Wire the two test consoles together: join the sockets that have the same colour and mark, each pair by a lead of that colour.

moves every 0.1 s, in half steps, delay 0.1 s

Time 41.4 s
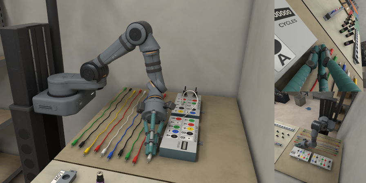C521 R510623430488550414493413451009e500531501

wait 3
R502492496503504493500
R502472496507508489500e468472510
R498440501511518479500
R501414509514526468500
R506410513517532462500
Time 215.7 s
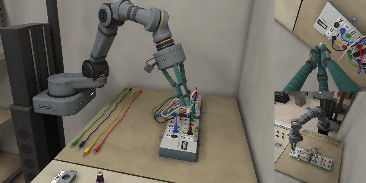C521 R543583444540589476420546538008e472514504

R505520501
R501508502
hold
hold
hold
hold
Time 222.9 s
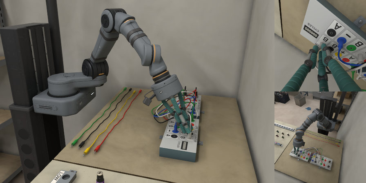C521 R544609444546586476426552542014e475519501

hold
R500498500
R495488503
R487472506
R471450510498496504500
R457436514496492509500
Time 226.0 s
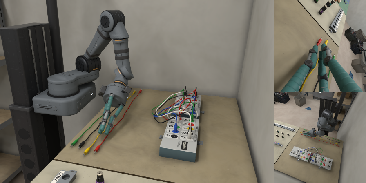C521 R466616453477550416487413452014e471522524

hold
R499508491
R497514479
R492522463
R489528455
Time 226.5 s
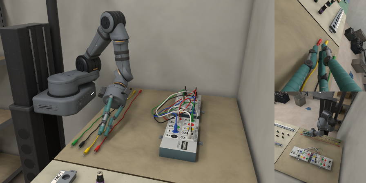C521 R466617451477550417487414452014e471523522

R493526465
R497518479499498498500
R496510486
R496506489
R498506489
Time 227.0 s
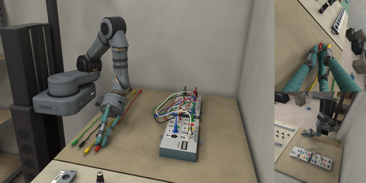C521 R464623443478550416486413452013e472528513

R499508491500500500487
hold
Re481510511
hold
hold
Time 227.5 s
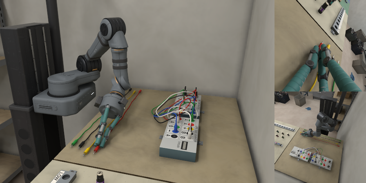C521 R463623442477550416486413452009e471529513

hold
R501506497
hold
hold
hold
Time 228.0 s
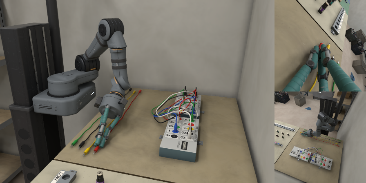C521 R463623442477550416486413452008e470529514

R501506497502500499510
R502506499502500499506
hold
R501508497501498502500
hold
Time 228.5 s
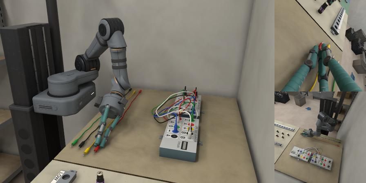C521 R463623442477550416486413453013e470529514

R501502502
R503496510
R504496511
R501500506
R497504495
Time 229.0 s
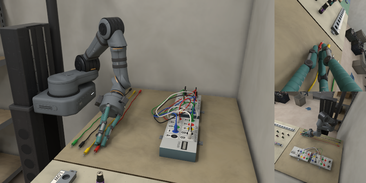C521 R464622443478550416487413452014e470528515

R497504488
R498504489
R498508492500500500486
hold
R500508493
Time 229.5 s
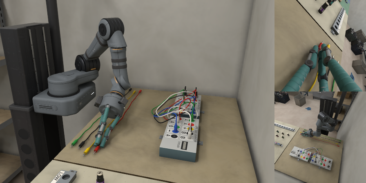C521 R463623442477550416487413452011e470529514

hold
hold
hold
hold
hold
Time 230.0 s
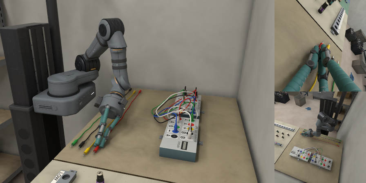C521 R463623442477550416487413452008e471529514

hold
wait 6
R501490497503504493500
R501472497506510487500
R499438498508520479500
R504414502511528468500
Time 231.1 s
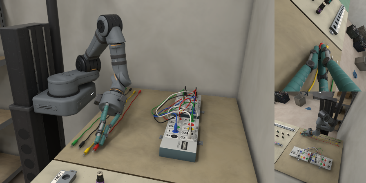C521 R463619441476554419478416451008e468525515

R518408506514534461500
R534414510515536458500
R553428515515536456500
R565442519515536456500
R581456526515538456500
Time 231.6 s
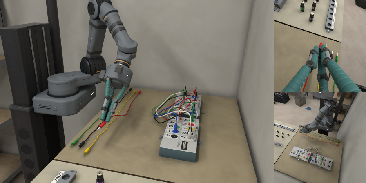C521 R472597444476572435435439456008e457509527

R593468530515538456500
R602476534518536456500
R605480535518536456500
R606482536517536455500
R606482536517536455500
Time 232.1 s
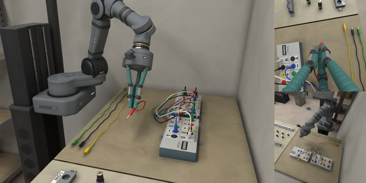C521 R498588452489588454405477478008e461509524

R607480538517536455500
R609482537517536455500e525512494
R609482537517538455500e524514497
R607480538514538454500
R607482538514536454500
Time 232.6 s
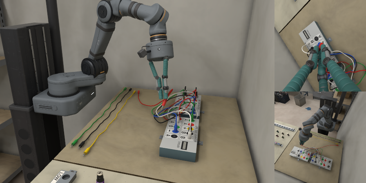C521 R526583462513593467403518513008e469511521

R604488538517536455500
R590502532516534457500
R571520525514530461500
R543528516510522470500
R518530510508514481500
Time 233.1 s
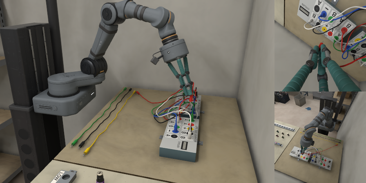C521 R550583470538588471424547545008e472514523

R505520504504508491500
R501508502
hold
hold
hold
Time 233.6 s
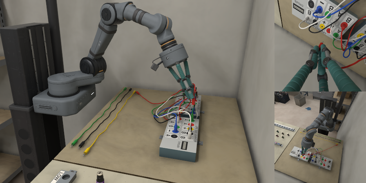C521 R551586470542586471430551550008e472514524

hold
hold
hold
hold
hold
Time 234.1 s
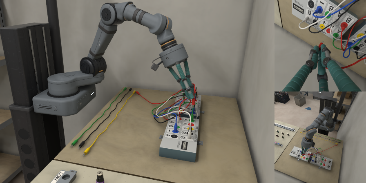C521 R551587470541586471430551550008e472514524

hold
hold
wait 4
R500502500
R500512500
R500526500
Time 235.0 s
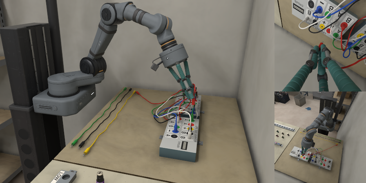C521 R551587470541586471430551550008e472514524

R500544500501500497500
R500556500
R500548500502500499500
R500534500502500499500
R500516500
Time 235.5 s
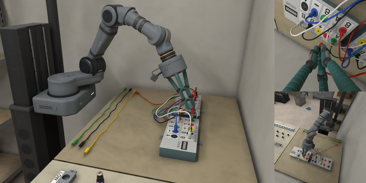C521 R551598470542586472430551550008e473516523

R498504501
hold
hold
hold
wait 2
R500510500
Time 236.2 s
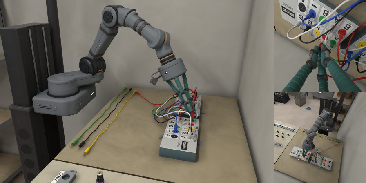C521 R551600470543586472430551550008e473517523

R500520500502500499500
R500526500
R500524500
R500518500
R500514500
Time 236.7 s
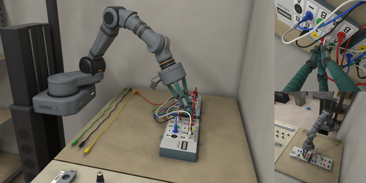C521 R551605470543586473431551551008e475518522

hold
hold
hold
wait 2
R500512500e503510501
R500518500
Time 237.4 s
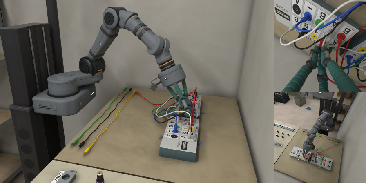C521 R551606470543586472431551551008e475518522

R500524500
R500528500
R498532501
R499534503
R501532502
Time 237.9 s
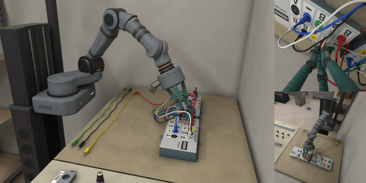C521 R551608470545584471432553550008e475520522

R501526502
R501520502
R501512502
R501506502
R500500500
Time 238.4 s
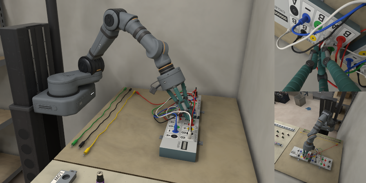C521 R551609470544585471431553550008e475520522

R500498500
hold
hold
hold
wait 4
R499498503500500500510
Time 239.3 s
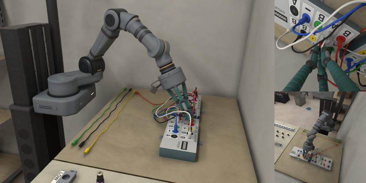C521 R551609470543586473431551551008e476520521

R499498503500500500506
hold
R500502500
hold
hold
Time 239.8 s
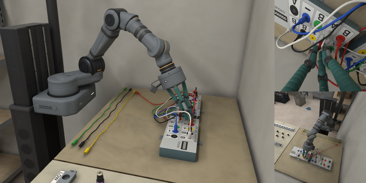C521 R551609470543586472431551551014e476520522

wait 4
R500502500
hold
hold
R498498501
R495488503
R488474507
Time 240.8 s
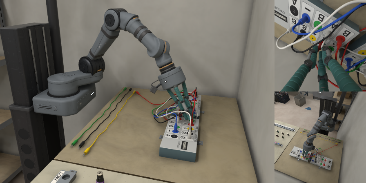C521 R551609470543586473431551551014e476520521

R476450519501500502500
R467434534508502505500
R457442561521506515500
R451458586534512529500
R453468601541514534500
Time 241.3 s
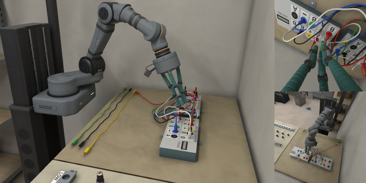C521 R542595481536591480429540558014e469514527

R452474606545516536500
R450480607545516536500
R452486606545516536500
R453496608546514538500
R453508608548514537500
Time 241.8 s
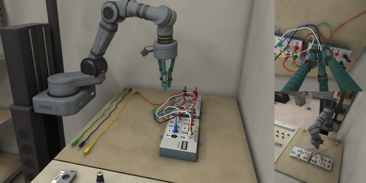C521 R529589510504599516434491574014e473513525

R452522606547516535500
R451532604545516536500e530524491
R454544602542514535500
R457556599541514534500
R459564590539514530500
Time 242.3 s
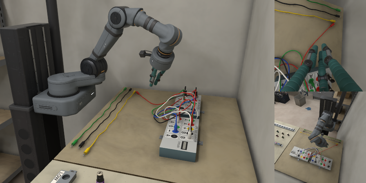C521 R516597538479581554455443568014e480518522

R460566585538512528500
R461564579534512526500
R467558569528510523500
R476542549519508516500
R487526529512506509500
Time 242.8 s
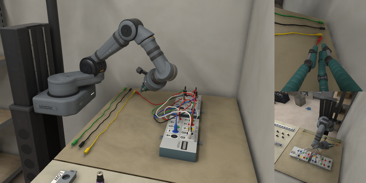C521 R506613559469554579479416549014e491530519

R494510513
R498502504
hold
hold
R496506509
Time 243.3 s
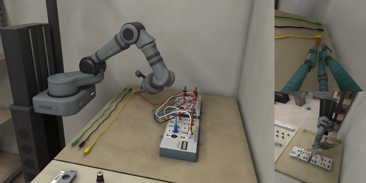C521 R505615562470550581482413547014e493533518

R491512520500498500500
R485522533
R484528540501498502500
R486524532
R491518520
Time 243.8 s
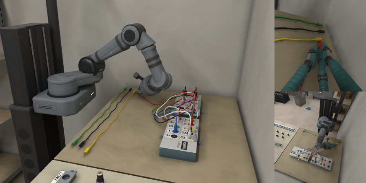C521 R502621569468549581482413546014e494535522

R494510513
R494506513
R498504508
R498506504498500501486
hold
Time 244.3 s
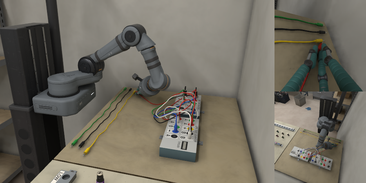C521 R500622572468549581482413546014e495537524

R498506504
R498506504
hold
hold
hold
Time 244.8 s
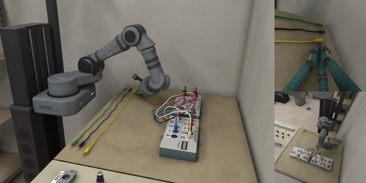C521 R501623572468549581483413546009e495537524

hold
hold
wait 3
R497492502495496496500e484492516
R497476502492492491500e473472525
R499446503488490484500
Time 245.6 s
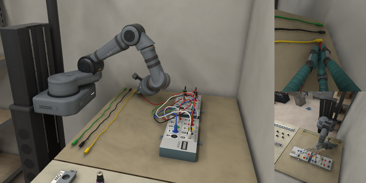C521 R500621572468552580480414547008e493536525

R505422497484486477500
R514410489478480471500
R525410483473476467500
R538422475471474464500
R548436467473474463500
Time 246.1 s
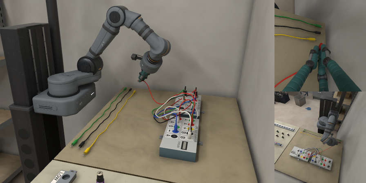C521 R504600570473575561450435558008e476518537

R560452459473476463500
R568462454473476463500
R571472450472476461500
R574476448472476461500
R576476447472476461500
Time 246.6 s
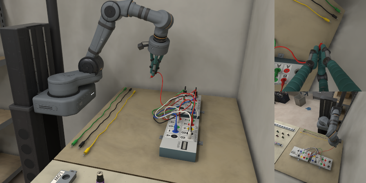C521 R521589558492594534420474554008e469512542

R576478447470476462500
R575478446469476460500e486498515
R575478446471476459500e482498516
R574482448471476459500
R572488449472476461500
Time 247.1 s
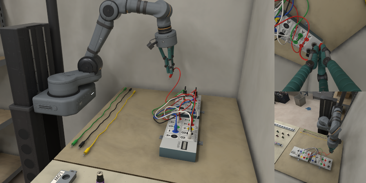C521 R542583543522597509408518535008e467512545

R560502457473478463500
R545518466475482466500
R525526480483488475500
R511528491490492487500
R502520496495496496500
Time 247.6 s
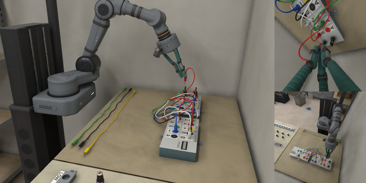C521 R554586534548587496413548513008e462511547

hold
hold
hold
hold
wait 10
R500510500499500498500
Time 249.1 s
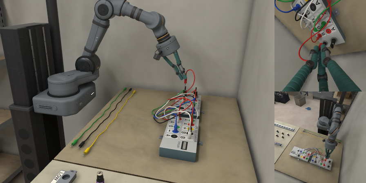C521 R554587534549587496414549511008e461511548

R500524500
R498544501
R499556503499500498500
R498548501
R498530501
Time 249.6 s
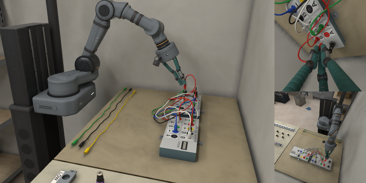C521 R554596534550586495414550511008e463512548

R498514501
hold
hold
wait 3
R502498499
hold
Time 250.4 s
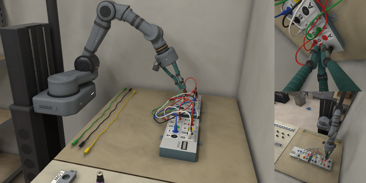C521 R554600534550586495414551511008e464512548

hold
hold
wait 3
R500512500
R498522501
R500526500
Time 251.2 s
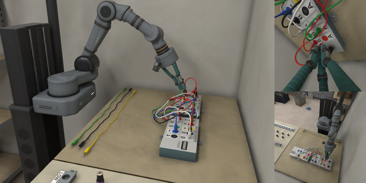C521 R554602534550586495414551511008e464513548

R500524500501500502500
R500518500
R500514500
R500508500
hold
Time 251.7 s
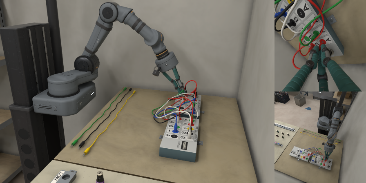C521 R554607534550586495414550511008e467514547

R500504500
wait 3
R500510500
R500518500
R500522500
R500526500
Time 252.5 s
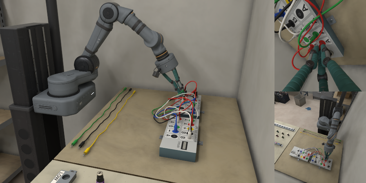C521 R554608534550586495414551511008e467514547

R500530500
R500528500
hold
hold
R501522502
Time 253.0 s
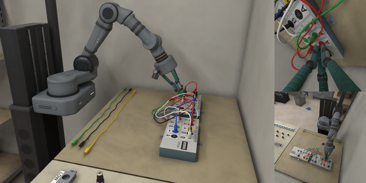C521 R554609534552585495416553511008e468515547

R501514502
R501508502
R500502500500500504500
R500500500
hold
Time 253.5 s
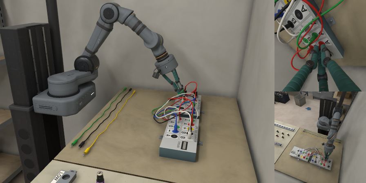C521 R554609534550586495414550511008e468515547

hold
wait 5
R500500500500500500510
R500500500500500500506
hold
hold
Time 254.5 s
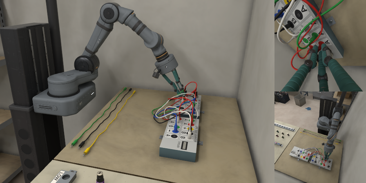C521 R554609534550587495414550511014e468514547

hold
hold
R494488501
R488474503
R475452506504504502500
R461438509509508506500
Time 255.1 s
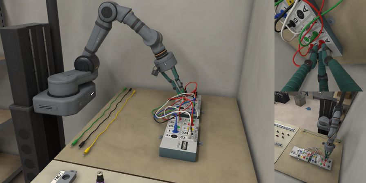C521 R552605535550587495414550511014e465513548

R449442517520518514500
R444458524530528522500
R447472528536532525500
R448480529539534526500e498500492
R448484529539534526500
